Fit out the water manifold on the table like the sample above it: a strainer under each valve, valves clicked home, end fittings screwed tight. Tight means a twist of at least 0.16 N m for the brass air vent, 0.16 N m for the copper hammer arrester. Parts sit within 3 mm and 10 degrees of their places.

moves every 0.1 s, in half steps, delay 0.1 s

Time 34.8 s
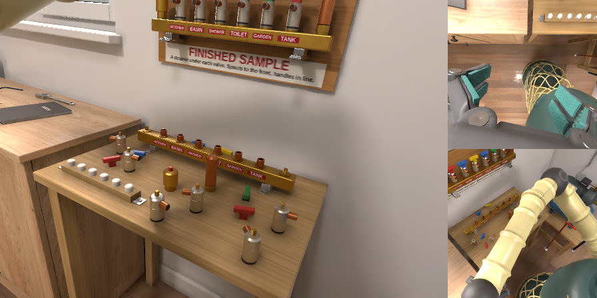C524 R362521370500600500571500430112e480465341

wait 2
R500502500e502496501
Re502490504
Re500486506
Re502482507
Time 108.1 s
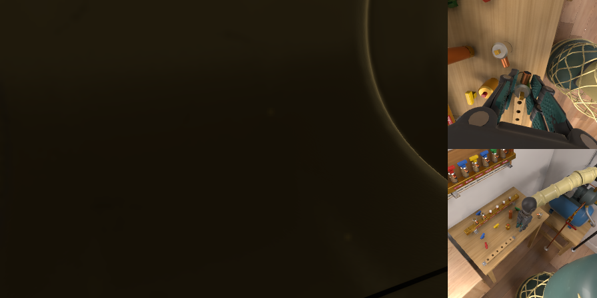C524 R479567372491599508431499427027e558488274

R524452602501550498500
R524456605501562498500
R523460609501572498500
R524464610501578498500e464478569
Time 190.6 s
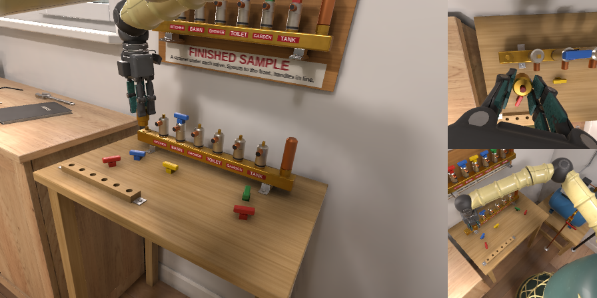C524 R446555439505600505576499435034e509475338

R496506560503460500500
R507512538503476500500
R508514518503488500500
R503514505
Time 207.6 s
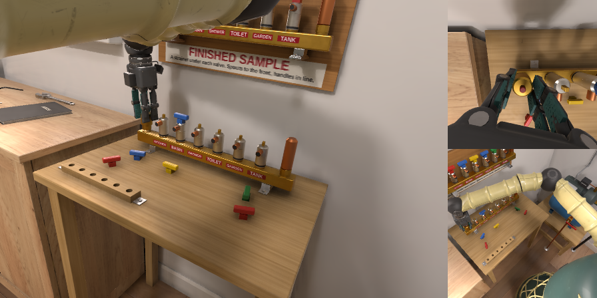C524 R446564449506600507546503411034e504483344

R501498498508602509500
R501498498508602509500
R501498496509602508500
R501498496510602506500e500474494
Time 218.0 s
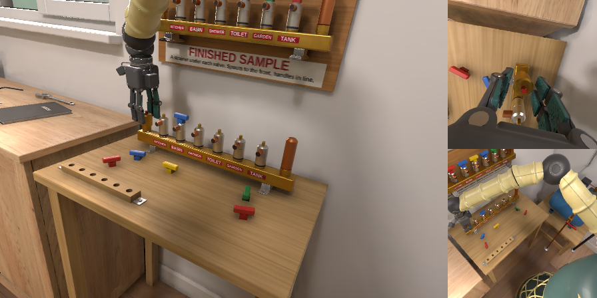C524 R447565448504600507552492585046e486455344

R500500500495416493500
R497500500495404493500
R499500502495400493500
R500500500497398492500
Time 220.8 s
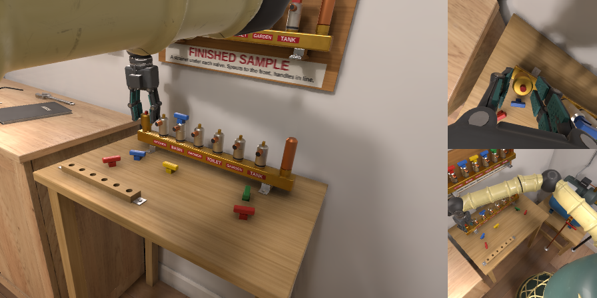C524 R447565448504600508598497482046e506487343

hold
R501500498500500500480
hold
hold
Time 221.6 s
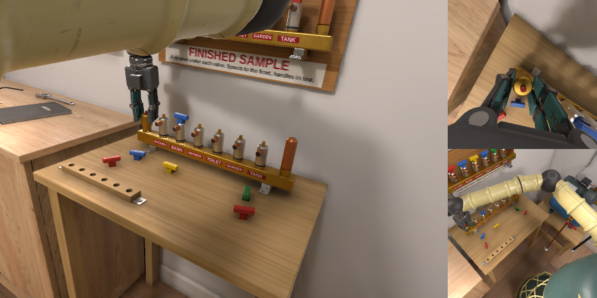C524 R446565448505600508594498465035e506487343

R500500500505584507500
R500500500506596508500
R500500500505602510500e497482497
R501500498507602511500
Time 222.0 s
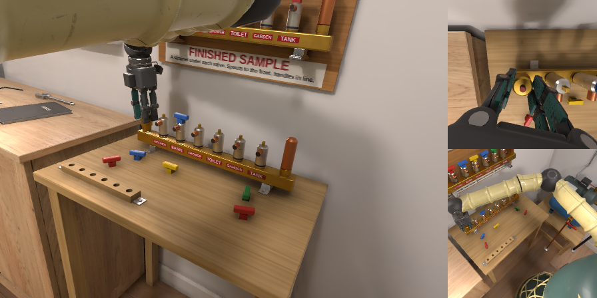C524 R446565449505600506546503411035e504484344

R501500498508602509500
R501500498508604509500
R503500497509604508500
R503500497509602508500
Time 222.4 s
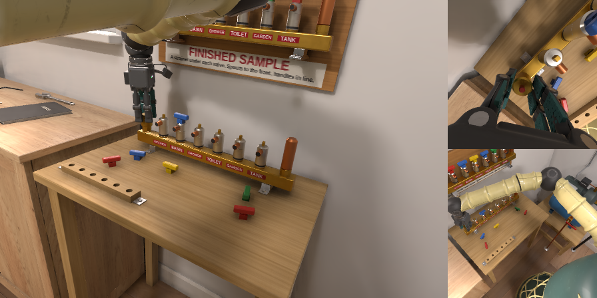C524 R446565449504600506469507405035e503480344

R501500496509602508500
R501500496508602506500
R501500496506602505500
R501500496506602505500
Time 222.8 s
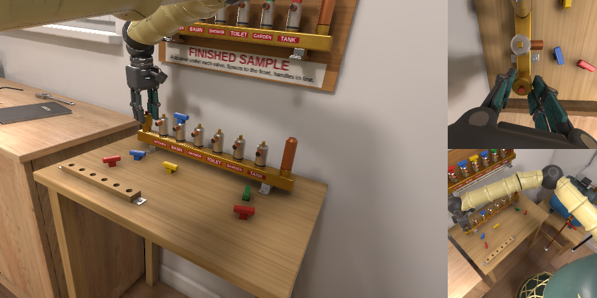C524 R446565449504600507411507455035e502477343

R501500496505602507500e487470500
R501500496505602507500
R501500496505602507500
R501500496503604508500
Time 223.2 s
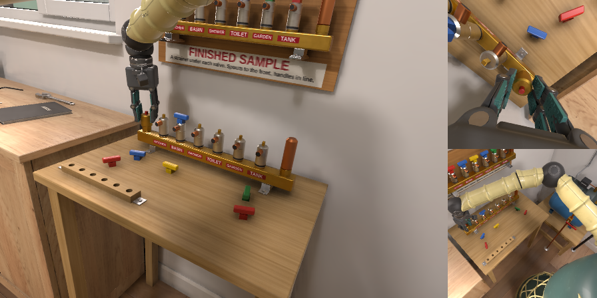C524 R447565449505600508405502531034e499471344

R501500496503604508500
R500500497503602508500
R500498497506602508500
R500498497506602508500
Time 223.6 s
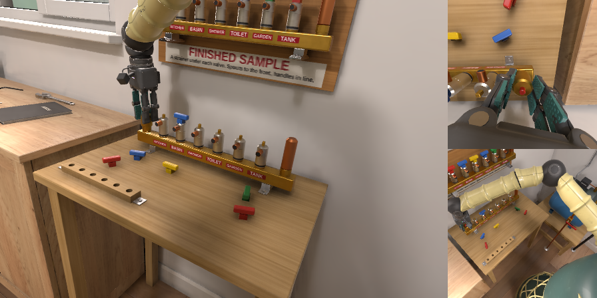C524 R446565449505600507447497584034e495466344

R500498497508602509500e479466497
R500498497508602509490
R500498497508604509500
R500496497506600508500
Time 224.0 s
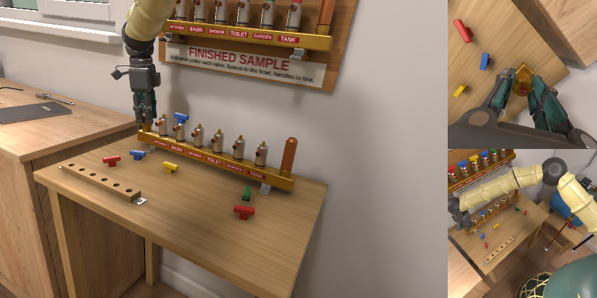C524 R446566449505600506521493598035e489459345

R501496496508582506500
R501498496505558504500
R500498497503532503500
hold
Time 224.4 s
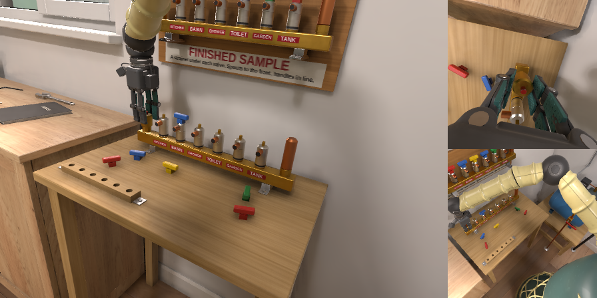C524 R446565449504600507561492579035e486456344

hold
R500498497501502498515
R500498497501500498512
hold
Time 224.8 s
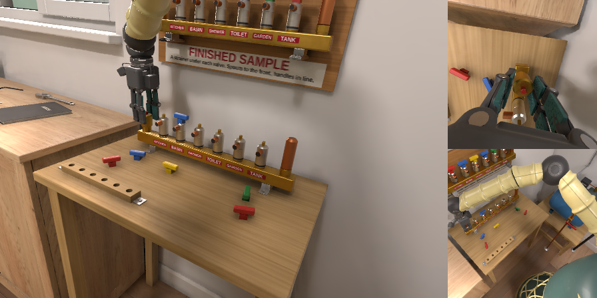C524 R446565449504600507561492579047e486456344

hold
R500496500
R500486500
R498474499500498500500
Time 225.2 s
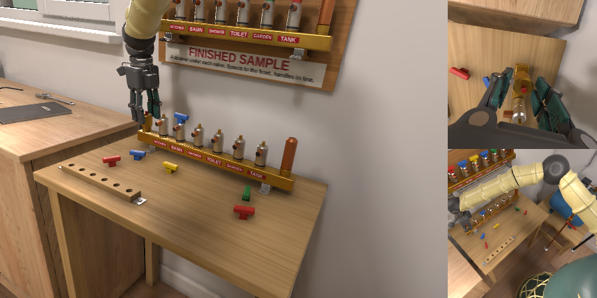C524 R447564449504600507561492579047e486455344

R498464496502482501500
R497462492500462503500
R492468475497440503500
R484480460499420504500
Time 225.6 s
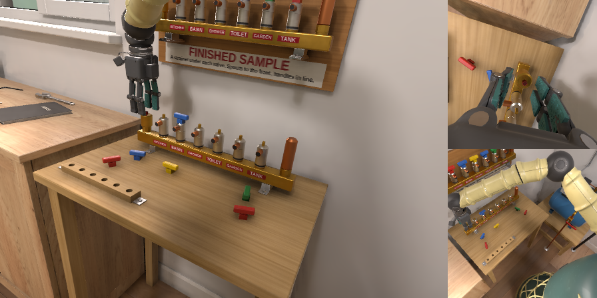C524 R445556445500600508529493595047e491453340

R479492453499410504500
R479500451497406503500e550524482
R478506452495406503500e543530487
R478512452495406503513
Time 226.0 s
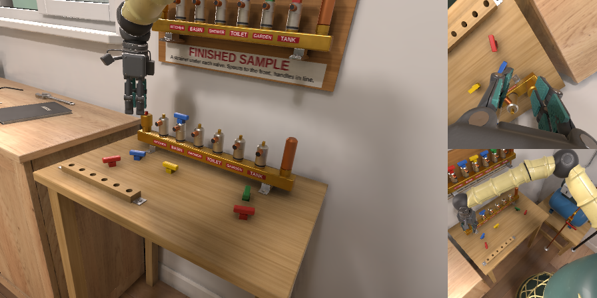C524 R441556435494600504468494594046e503457336

R479514453495406503500
R481518452493406502500
R481520455494406500500
R481524458496406499500
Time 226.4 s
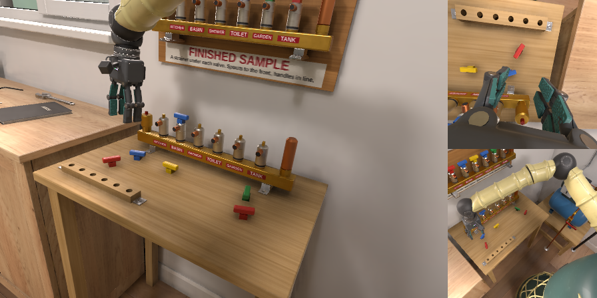C524 R437559425493600496413496549060e509466335

R481530455494406498500
R481534458494408498500
R483542462495410496500
R488546468495416496500
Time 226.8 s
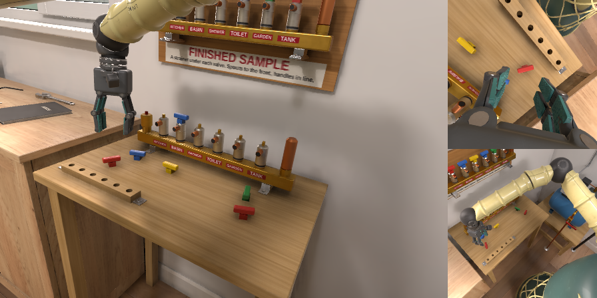C524 R432568414502599490404499472060e510473337

R493546478497432497500
R496542489500452497500
R498530496500476497500
R498516499
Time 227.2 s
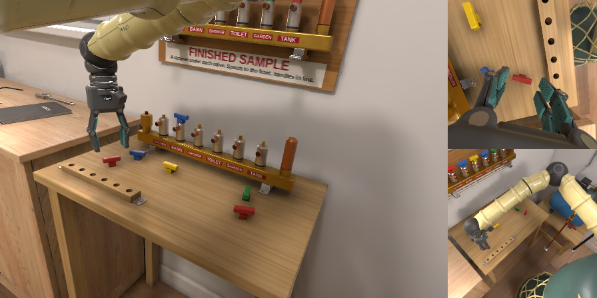C524 R432576412507599490417500444060e509478339

R500508500
R500504500
R500502500
hold
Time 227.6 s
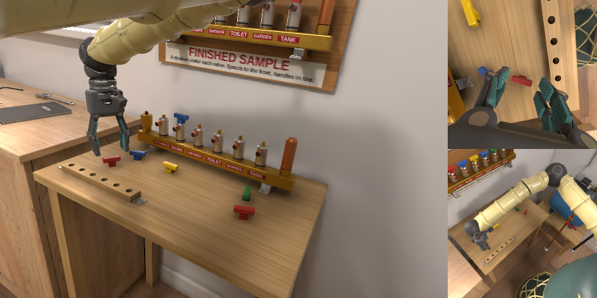C524 R432577412507599490417500445060e509478339

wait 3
R498508499
R498518499
R500528500
R500534500
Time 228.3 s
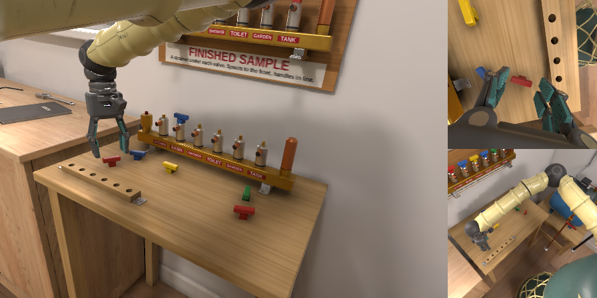C524 R432581412507599490417500445060e508480340

R497530500
R498520499500498500476
R500508500
hold
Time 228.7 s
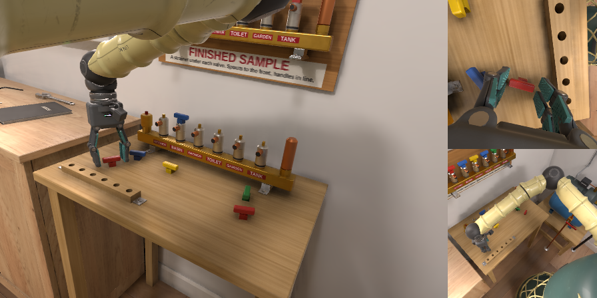C524 R431586412507599490417500444045e508483341

R500500500
R501498498
R500490500500498500500
R502478501500492500500
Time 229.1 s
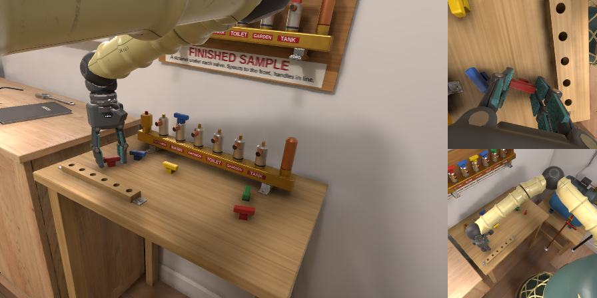C524 R432585412507599490417500444045e508483341

R508464509500474500500
R517452520500454500500
R532444530499436502500
R543440536498422499500
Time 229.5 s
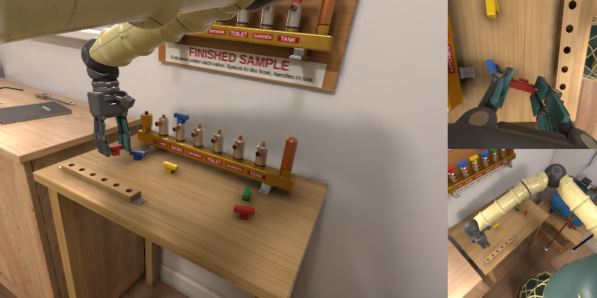C524 R436575416510599493440500420045e510479339

R546440542498414499500
R546444542500410500500
R546446542500410500500
R547450540500412500500
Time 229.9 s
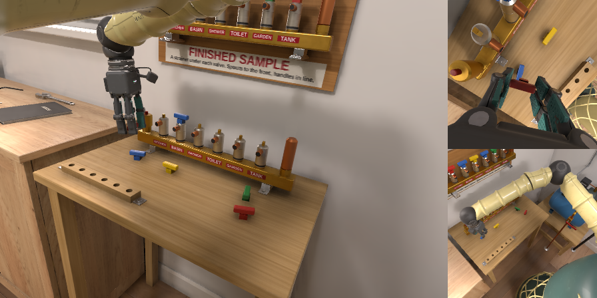C524 R446562425512599500504500400045e513476335

R546452542500414500500
R546454542500416500500
R544456540500418500500
R544462540500424500500
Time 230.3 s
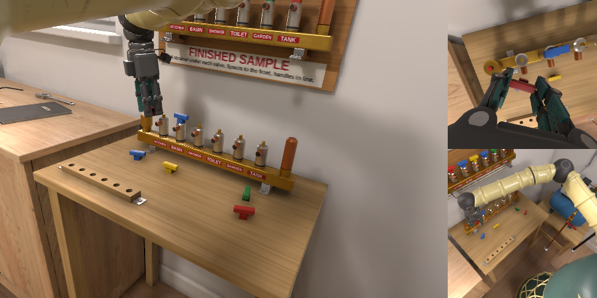C524 R456552435509599507564500423045e518476332

R531474534501436498500
R519492524501452498500
R507504514500470500500
R502510504
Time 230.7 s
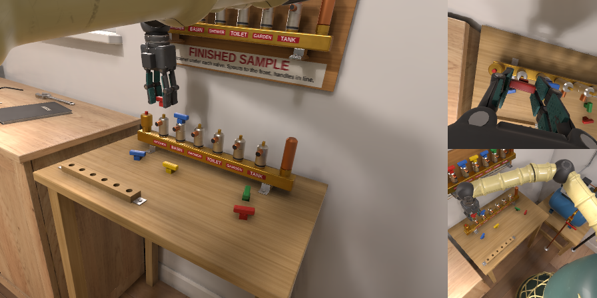C524 R461549440506599510588500452045e519478331

R500510500
R500506500
hold
hold
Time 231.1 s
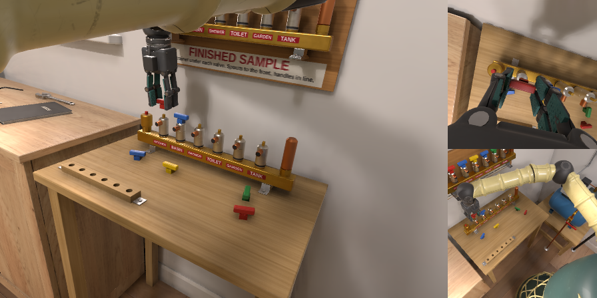C524 R461550441506599510588500453045e519479332

R498500499
hold
hold
R500506500502502501500
R500512500
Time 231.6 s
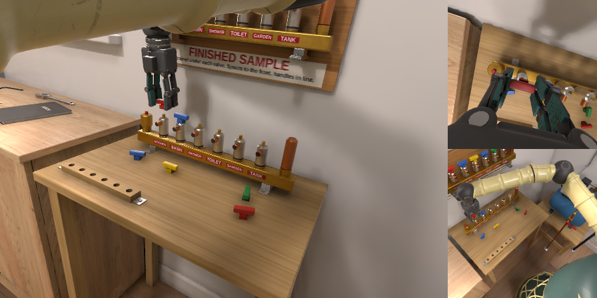C524 R461551440506599510588500453045e519480331

R500520500
R498524499500500503500
R498522499
R500514500
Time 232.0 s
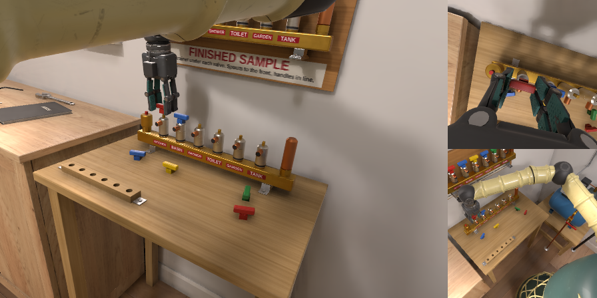C524 R461555440504599511588502452045e520482331

R498510499
R498504499
hold
hold
R498504499
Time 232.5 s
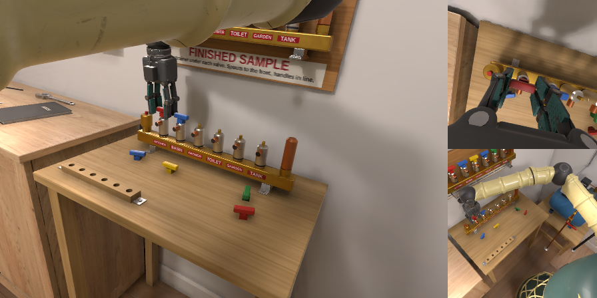C524 R461557440504599511588502452045e520483331

R498508499500500500514
R498508499500500500506
hold
hold
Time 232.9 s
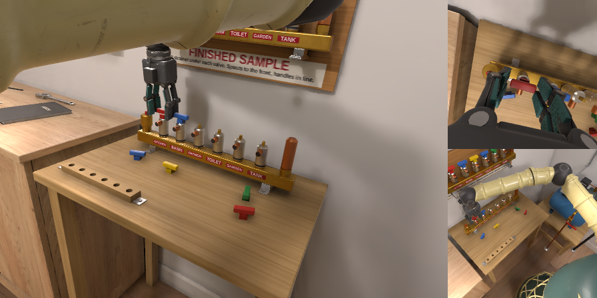C524 R461558440504599511588502452051e520483332

R500496500
R500488500
R501476498
R498464493
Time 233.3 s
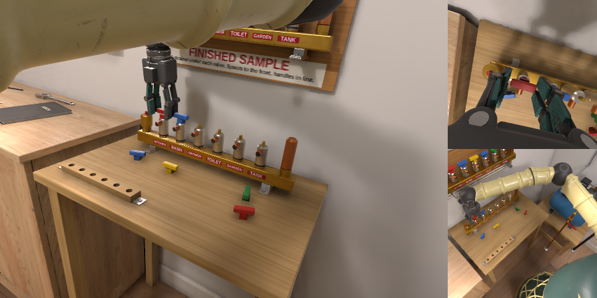C524 R461556440504599511588502452051e520482331

R493462486
R476480466
R460508448500496500500e516498485
R454536443498474499500e519518487
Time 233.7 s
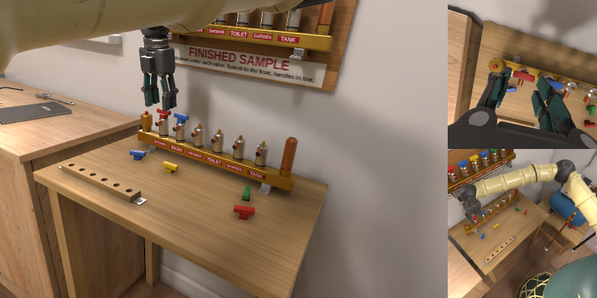C524 R456552433504599512588502453051e522479328

R458558448498454499500
R462578462498450499500
R465584476498456499509
R475578486498474499500
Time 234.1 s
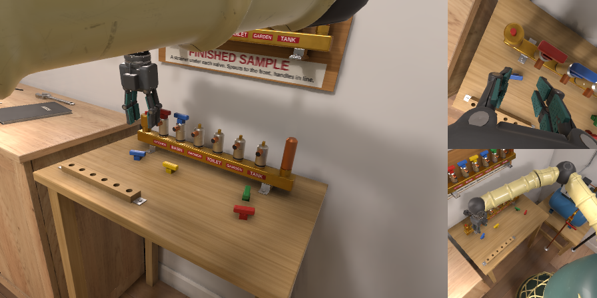C524 R449565425502599512598500482051e525487328

R484560497500490500500
R493538499
R500518500
R500508500
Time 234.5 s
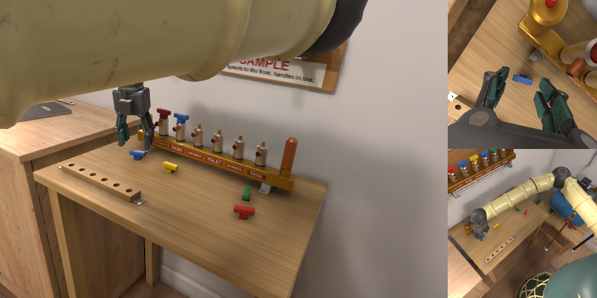C524 R446577424501599512600500490060e524492330

R500504500
R500502500
hold
hold
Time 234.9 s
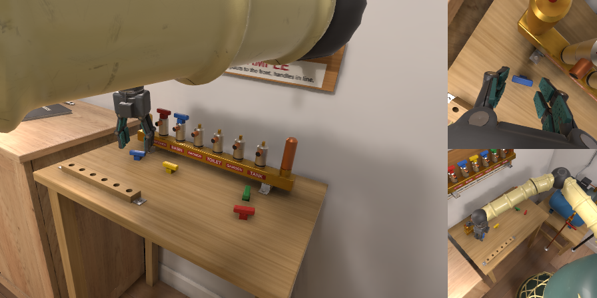C524 R446578424501599512600500490060e524492330

R500508500
R502518501
R502530501
R500536500
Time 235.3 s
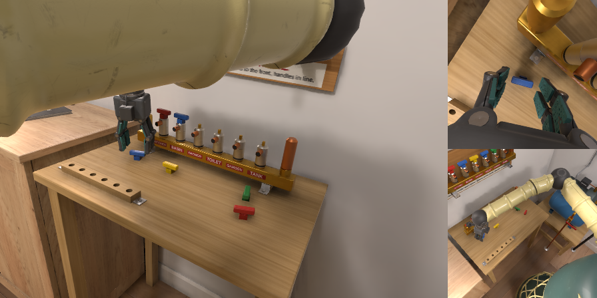C524 R446583424501599512600500490060e524494330

R498530499
R500518500500502500476
hold
hold
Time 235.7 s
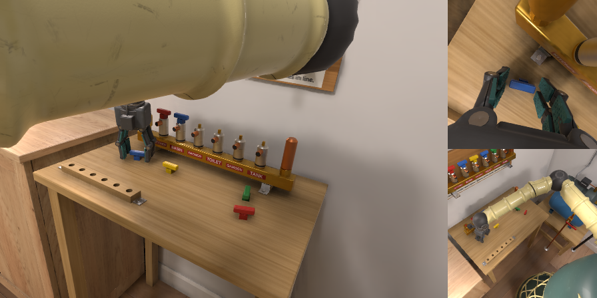C524 R446586424501599512599500489045e523497331

R498500499
R498498499
R500490497
R502478494
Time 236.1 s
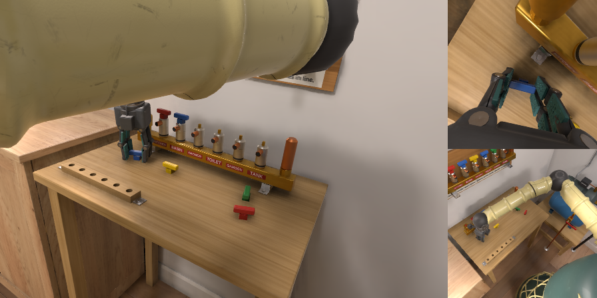C524 R446585423501599512599500489045e523496331

R513462485e521486478
R531446476e534476463
R560434475500508500500
R583426479500516500500
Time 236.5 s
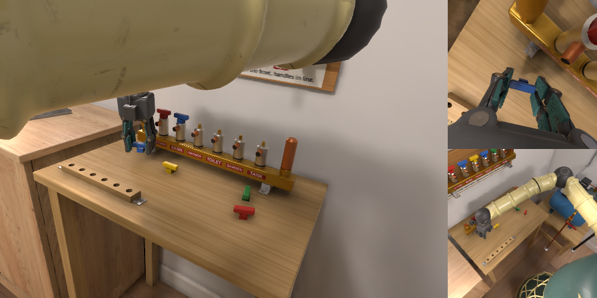C524 R456572419502599513599500485045e530490324

R595426484499520502500
R603430490500524500500
R606434493500528500500
R608436497498528499500
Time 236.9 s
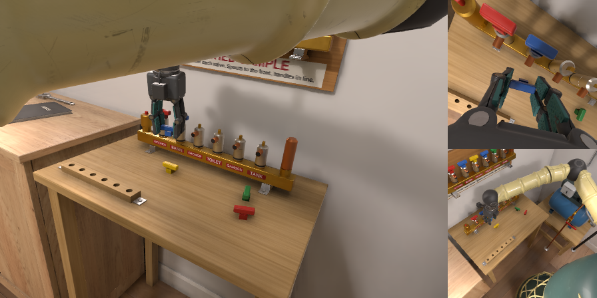C524 R476558417503599512595501469045e539482310

R609442499498526499500
R605450500498522499500
R590470503498516499500
R569490506e513508482
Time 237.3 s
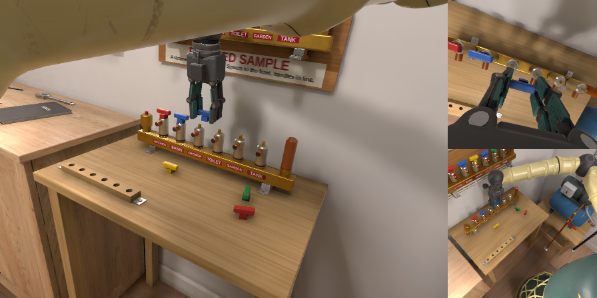C524 R499548417505599511589500454045e544477301

R537508506501502498500
R512516502
R500512500
R497506500
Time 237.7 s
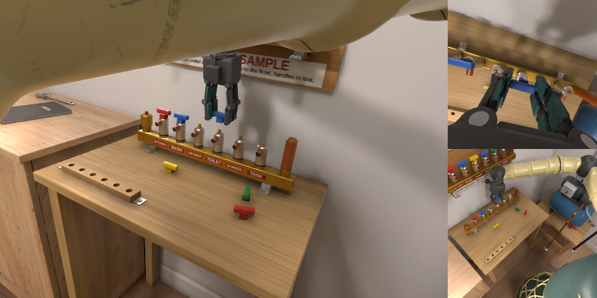C524 R503550417506599511588500453045e545479300

R499504502
hold
hold
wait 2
R500506500
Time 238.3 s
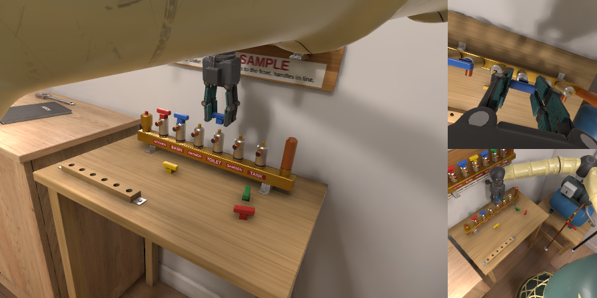C524 R504551418506599511588500453045e545480300

R500512500
R499520502
R497524500
R498522499
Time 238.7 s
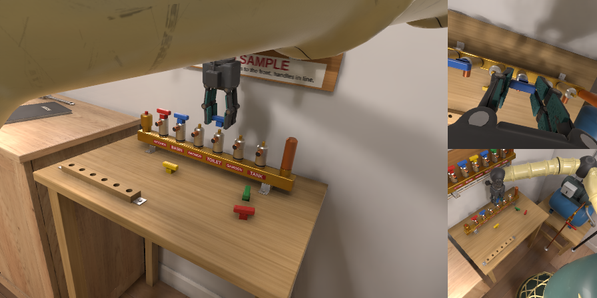C524 R503554418506599511588500453045e545482301

R500514500
R500512500
hold
hold
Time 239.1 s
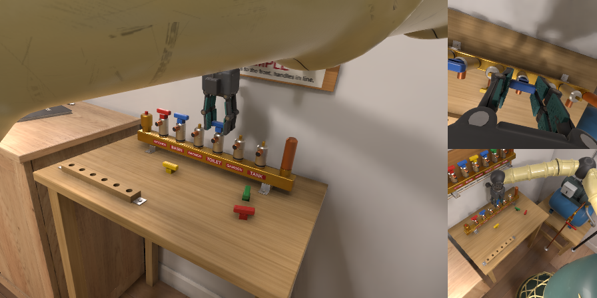C524 R504557418506599511588500453045e545483301

hold
hold
R498502499
R498506499500500500514
R498506499499500502506
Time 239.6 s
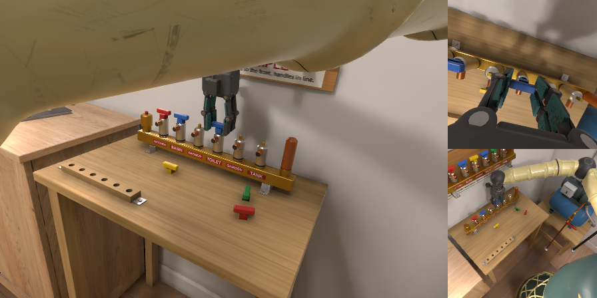C524 R504557418506599511588500453045e545483301

hold
R500500500500500500500
R498498499
R498488499
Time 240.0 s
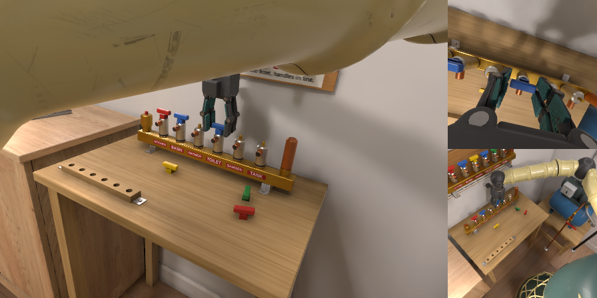C524 R503558418506599511588500453051e545483301

R498476499
R491464495
R479462487
R453482478501500498500
